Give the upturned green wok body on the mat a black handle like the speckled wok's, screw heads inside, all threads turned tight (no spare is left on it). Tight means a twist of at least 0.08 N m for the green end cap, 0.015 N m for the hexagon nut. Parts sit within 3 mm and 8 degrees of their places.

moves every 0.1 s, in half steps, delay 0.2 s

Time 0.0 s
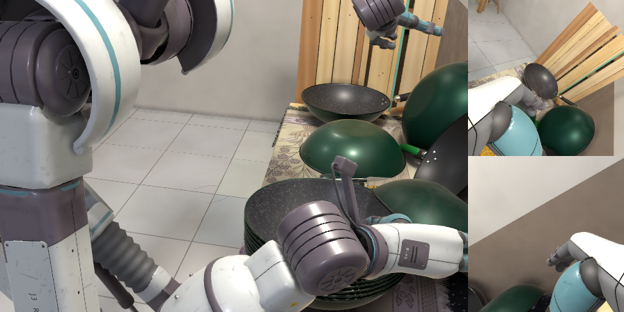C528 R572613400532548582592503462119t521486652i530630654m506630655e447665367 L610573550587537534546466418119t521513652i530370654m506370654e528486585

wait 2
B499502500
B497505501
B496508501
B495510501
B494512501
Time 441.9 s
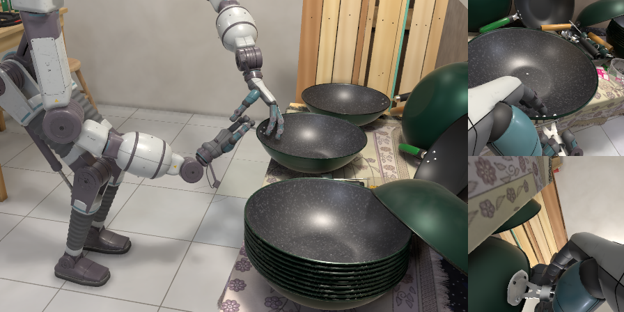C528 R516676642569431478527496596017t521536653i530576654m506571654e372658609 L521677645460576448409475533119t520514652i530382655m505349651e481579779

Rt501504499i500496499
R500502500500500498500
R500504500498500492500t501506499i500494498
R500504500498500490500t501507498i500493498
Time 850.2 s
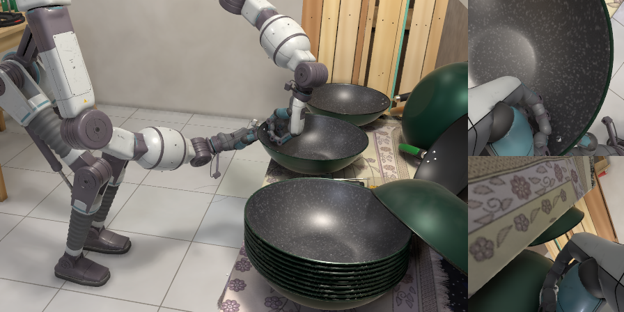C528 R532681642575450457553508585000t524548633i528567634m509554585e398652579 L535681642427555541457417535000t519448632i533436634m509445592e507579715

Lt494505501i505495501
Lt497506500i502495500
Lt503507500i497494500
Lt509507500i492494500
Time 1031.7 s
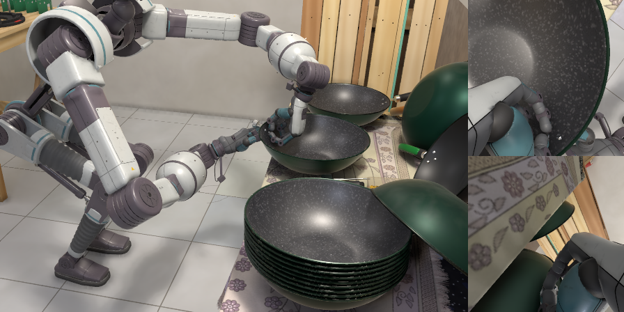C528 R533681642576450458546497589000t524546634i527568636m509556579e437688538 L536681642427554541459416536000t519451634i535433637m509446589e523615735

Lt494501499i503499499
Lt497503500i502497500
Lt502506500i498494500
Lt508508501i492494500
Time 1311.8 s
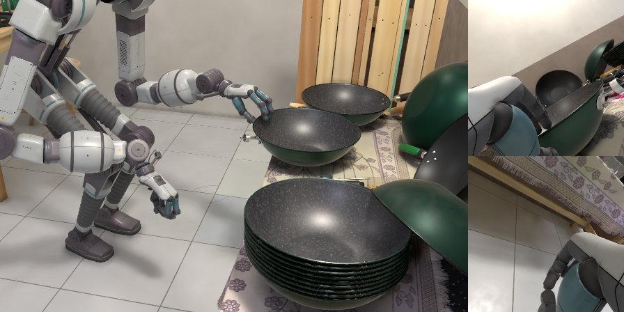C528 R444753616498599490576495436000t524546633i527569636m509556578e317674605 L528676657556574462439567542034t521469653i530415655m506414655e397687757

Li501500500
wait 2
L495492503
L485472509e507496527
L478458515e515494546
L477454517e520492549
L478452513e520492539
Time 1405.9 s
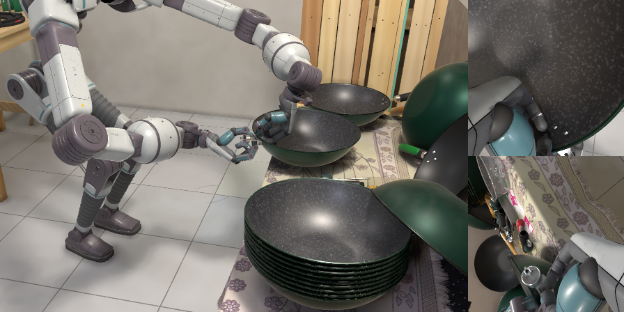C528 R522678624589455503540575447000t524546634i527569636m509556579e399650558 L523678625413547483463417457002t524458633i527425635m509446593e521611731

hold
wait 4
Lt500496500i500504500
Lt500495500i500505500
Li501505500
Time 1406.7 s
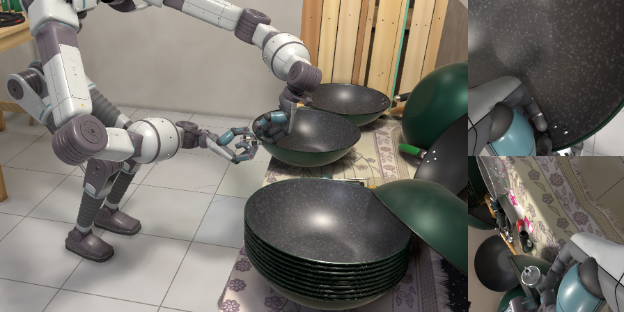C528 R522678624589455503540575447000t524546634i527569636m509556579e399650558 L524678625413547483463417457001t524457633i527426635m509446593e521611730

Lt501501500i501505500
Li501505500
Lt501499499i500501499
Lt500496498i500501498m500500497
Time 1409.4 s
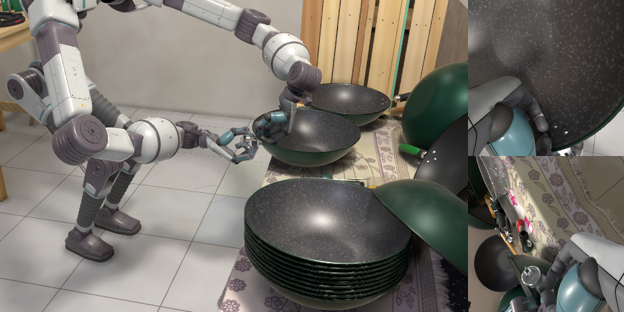C528 R522678624589455503540575447000t524546634i527569636m509556579e399650558 L524678625413547483463417457001t524458632i527427635m509445586e521611730

Lt501497500i500503500m500500502
Lt501493499i500507499
Lt501491498i501509498m500500501
Lt500493498m500500501
Lt499495499
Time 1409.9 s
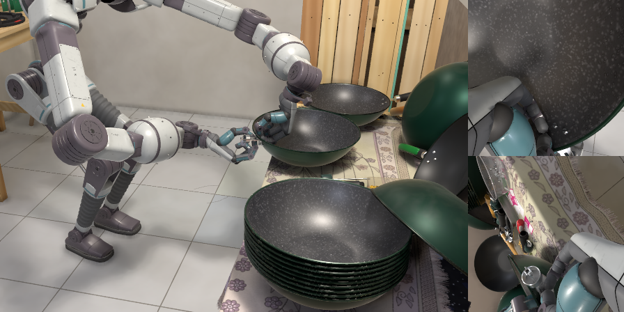C528 R522678624589455503540575447000t524546634i527569636m509556579e399650558 L524678625413547483463417457000t525453632i527431636m509445588e521611730

Lt498494498i501506497
Lt497494498i502506497m500500501
Lt497494498i503507497
L498500500t498493498i504507497
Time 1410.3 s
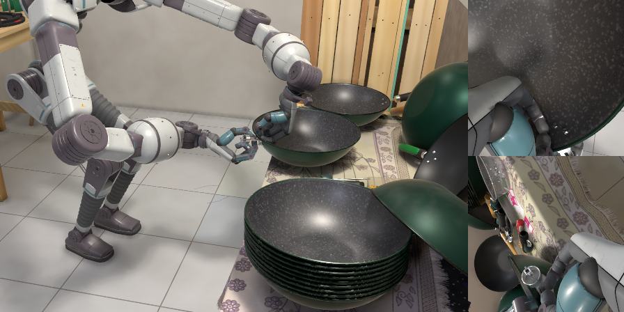C528 R522678624589455503540575447000t524546634i527569636m509556579e399650558 L524678625413547483463417457000t523453633i528431636m509445589e521611730

Lt498492498i503508497
hold
Li500507497
Lt497499500i502501500
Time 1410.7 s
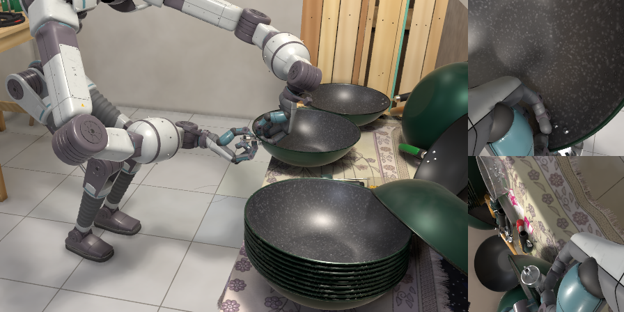C528 R522678624589455503540575447000t524546634i527569636m509556579e399650558 L523678625413547483463417457000t518450633i533435636m509445590e521611730

Lt495501500i504498500
Lt495502500i504497500
Lt499504500i501495500
Lt504506500i496493501
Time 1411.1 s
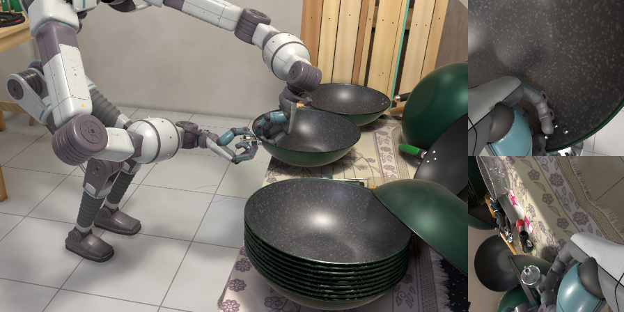C528 R522678624589455503540575447000t524547633i527569636m509556579e399650558 L523678626413547483463417457000t513451633i536435635m509445590e521611731

Lt509506500i492492501
Lt510505500i491495500
Lt507501499i494500499
Lt504496499i498505499
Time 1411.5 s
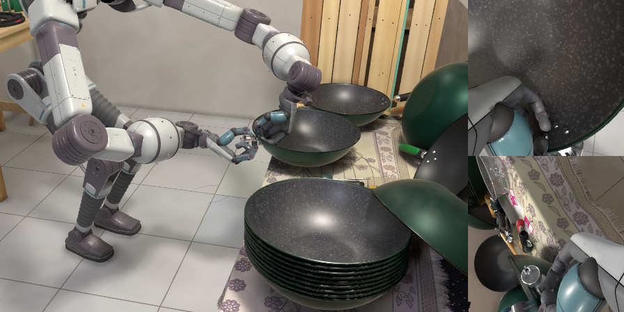C528 R522678624589455503540575447000t524547633i527569636m509556579e399650558 L523678625413547483463417457001t523458633i528427635m509445590e521611731

Lt502492498i501508499
Lt500492498i501508498
hold
Lt498494498
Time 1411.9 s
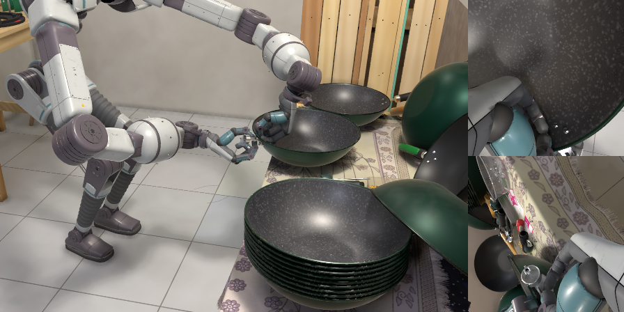C528 R522678624589455503540575447000t524547633i527569636m509556579e399650558 L523678625413547483463417457000t525454632i527431635m509445590e521611731

Li502506497
Lt497493498i503507497
Lt497493498i504507497
Lt497493498i503508497
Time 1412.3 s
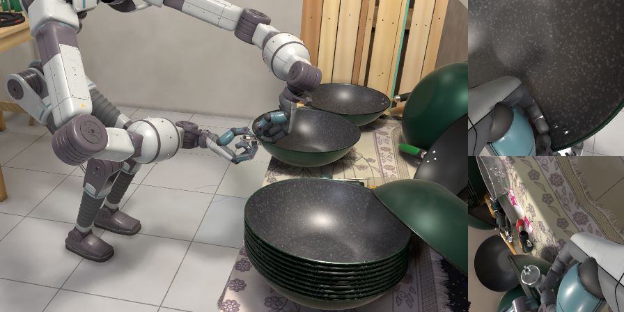C528 R522678624589455503540575447000t524547634i527569636m509556579e399650558 L524678625413547483463417457000t522452633i529431636m509445590e521611731

Lt498492498i502508497
Rt500507496 Li500508497
Lt497498500i501503499
Lt496500500i503499500
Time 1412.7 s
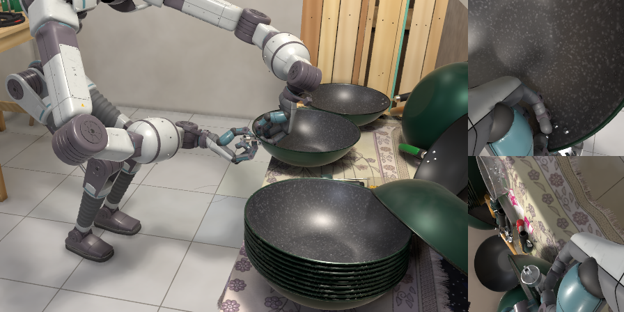C528 R522678624589455503540575447000t524547633i527569636m509556579e399650558 L523678625413547483463417457000t518450633i533435636m509445590e521611730

Lt495502500i504498500
Lt498503500i503496500
Lt502506500i498494500
Lt508507499i494493500
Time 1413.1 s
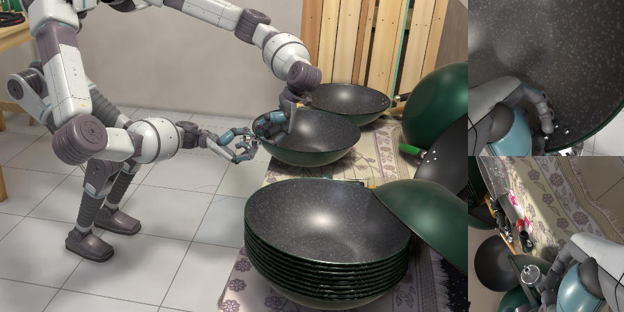C528 R522678624589455503540575447000t523547633i527569636m509556579e399650558 L523678626413547483463417457000t513451633i537434635m509445590e521611731

Lt510506500i491495500
Lt508502500i493498500
Lt505497499i497503499
Lt503493498i500507498
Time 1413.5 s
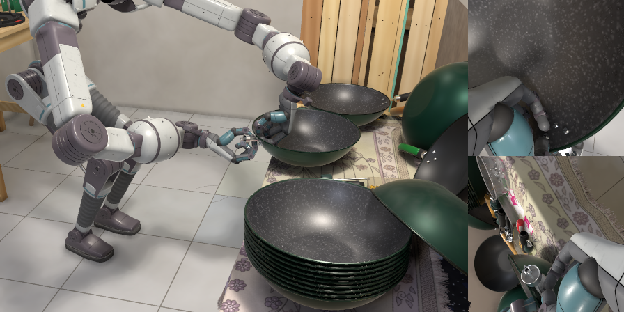C528 R522678624589455503540575447000t523547633i527569636m509556579e399650558 L523678625413547483463417457001t523458633i528427635m509445590e521611731

Lt502491498i501508498
Lt500493499i501506499
Lt499494498
Lt498494498i501506498
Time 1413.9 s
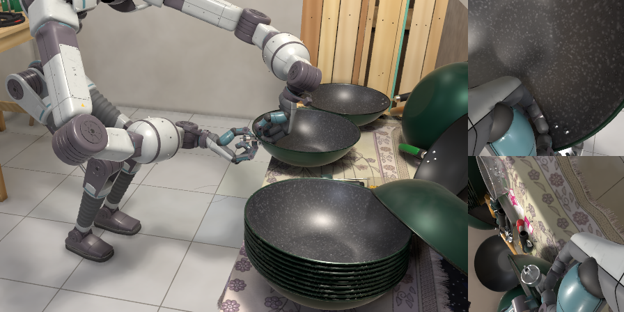C528 R522678624589455503540575447000t523547633i527569636m509556579e399650558 L524678626413547483463417457000t525453633i528431635m509445590e521611731

Lt497494497i502506497
Lt497493497i503507497
Lt497492497
Lt497492498i502507498
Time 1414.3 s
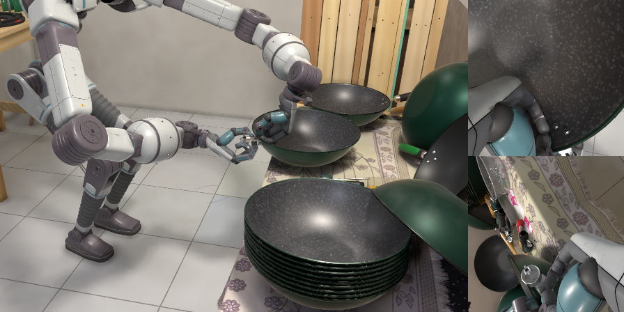C528 R522678624589455503540575447000t523547633i527569636m509556579e399650558 L524678625413547483463417457000t522452633i531432636m509445590e521611730

Li501508498
Lt499492497
Lt496498498i502502499
Rt502506497 Lt494500498i504499499
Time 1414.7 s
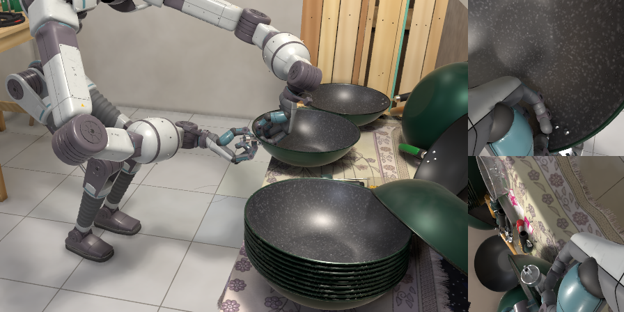C528 R522678624589455503540575447000t523547633i527569636m509556579e399650558 L524678625413547483463417457000t518451634i534434636m509445590e521611731

Lt495501499
Lt500504499i501495500
Lt506506500i495494500
Lt510507500i491494500
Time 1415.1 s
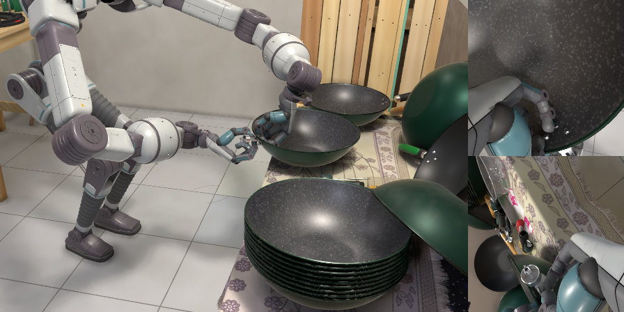C528 R522678624589455503540575447000t524547633i527569636m509556579e399650558 L523678625413547483463417457000t513452633i537433635m509445590e521611731

Lt509504500i491497500
Lt506500500i495501500
Lt503494499i498505499
Lt502491498i501508499
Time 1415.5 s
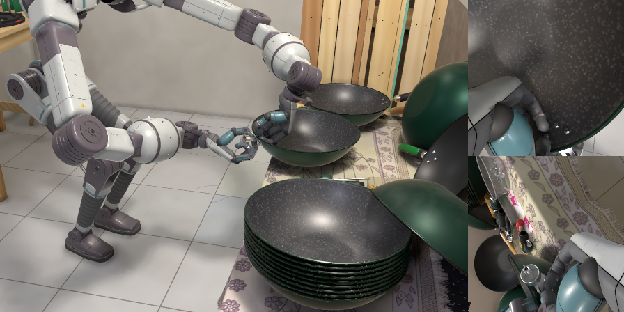C528 R522678624589455503540575447000t524547633i527569636m509556579e399650558 L523678625413547483463417457000t524457633i527428635m509445590e521611731

Lt500492498i501507498
hold
Lt498494498i501505498
Li502506498
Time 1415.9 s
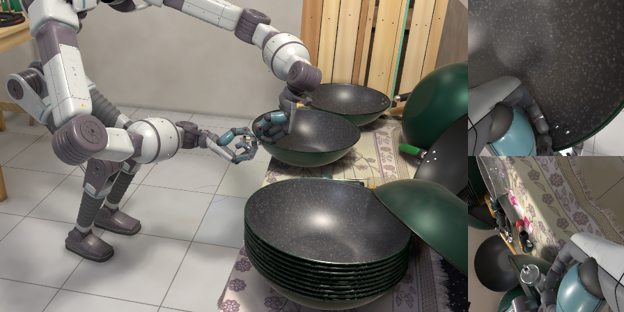C528 R522678624589455503540575447000t524547633i527569636m509556579e399650558 L524678625413547483463417457000t525453633i528432635m509445590e521611731

Lt497493497
Lt497493497i503507497
Lt498492497
Lt498492497i502507497
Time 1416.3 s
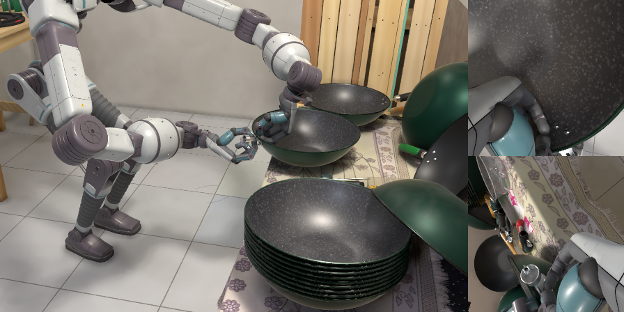C528 R522678624589455503540575447000t524547633i527569636m509556579e399650558 L524678625413547483463417457000t521452633i531433636m509445590e521611731

Lt499492497
Lt499493498i500506498
Lt498496498i502503498
Lt495501500i504499500
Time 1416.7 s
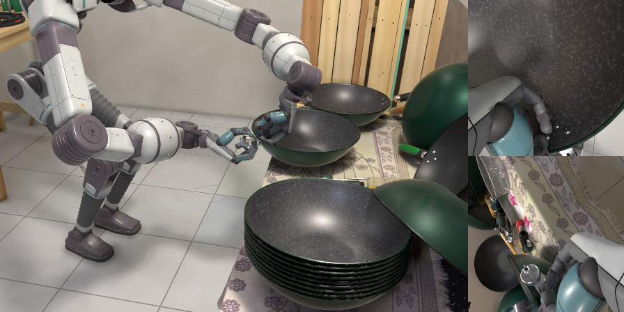C528 R522678624589455503540575447000t524547633i527569636m509556579e399650558 L523678626413547483463417457000t518448633i533436635m509445590e521611731

Lt495505500i505497500
Lt498506501i502495501
Lt503507500i496494500
Lt507507500i492494500
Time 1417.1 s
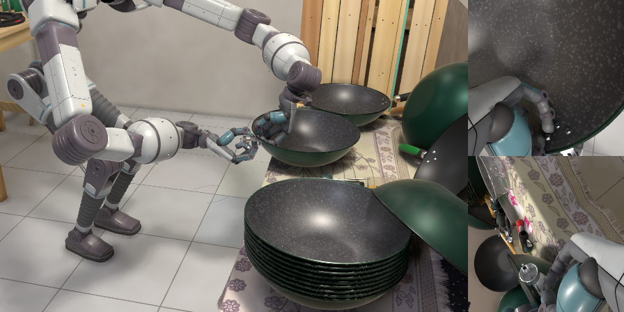C528 R522678624589455503540575447000t524547633i527569636m509556579e399650558 L523678625413547483463417457000t514451633i538433635m509445590e521611731

Lt509505500i492496500
Lt500499500i501500500
Lt503500500i498498500m500500503
Lt503501500i497498500
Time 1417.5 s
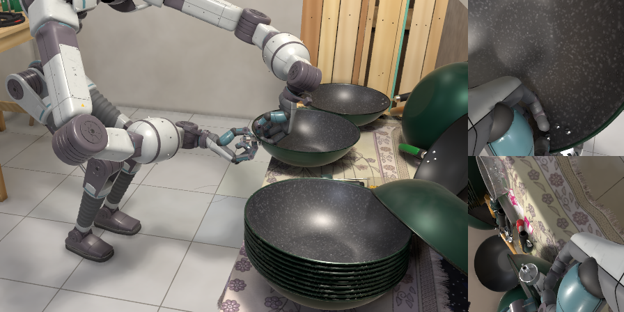C528 R522678624589455503540575447000t524547633i527569636m509556579e399650558 L523678625413547483463417457001t521457633i530427635m509445590e521611731

hold
L500498498
L501498494i499500500
hold
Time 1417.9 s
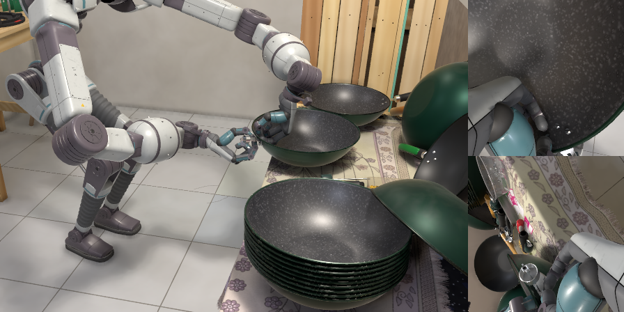C528 R522678624589455503540575447000t524547633i527569636m509556579e399650558 L523678625413547483463417457002t524458633i527426635m509445592e521611730

hold
hold
Rt501504498i501497498
Rt500501500i500499500
Rt500499500i500501500
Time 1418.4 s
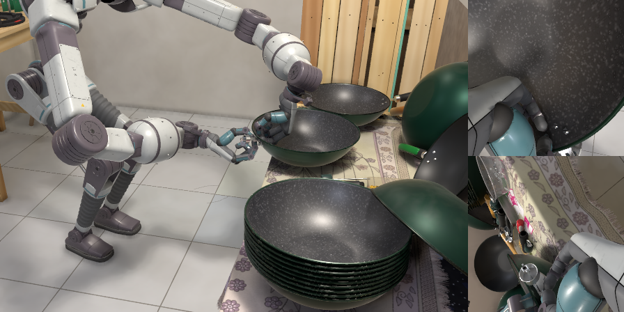C528 R522678624589455503540575447000t524547633i527569636m509556579e399650558 L524678625413547483463417457003t524458633i527426635m509445592e521611730

hold
Rt500498500i500501500
Rt500498500i500502500
Rt500497500i499503500
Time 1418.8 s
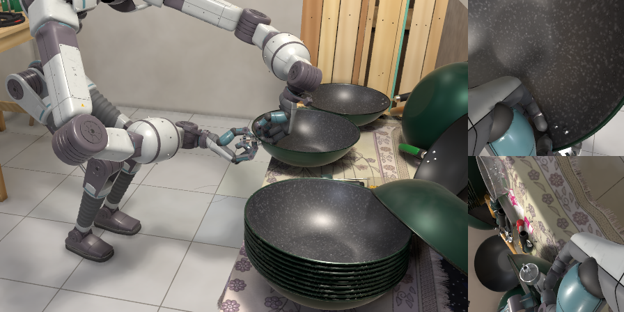C528 R522678624589455503540575447000t524546633i527570636m509556579e399650558 L524678625413547483463417457003t524458633i527426635m509445592e521611730

Rt500498500
Ri500502500m500500501
Ri500501500
hold
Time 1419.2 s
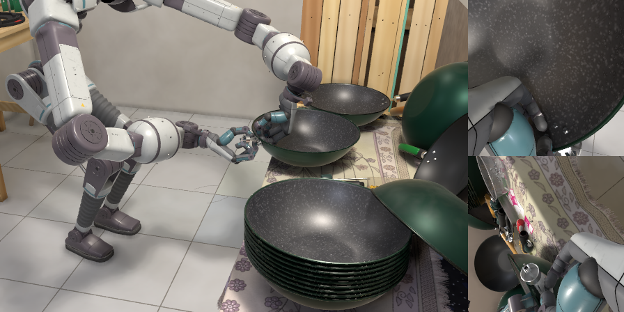C528 R522678624589455503540575447000t524544633i527573636m509556579e399650558 L524678625413547483463417457003t524458633i527426635m509445592e521611730

hold
R500500498
R497500495500498500500m500499502
R495500493m500499506
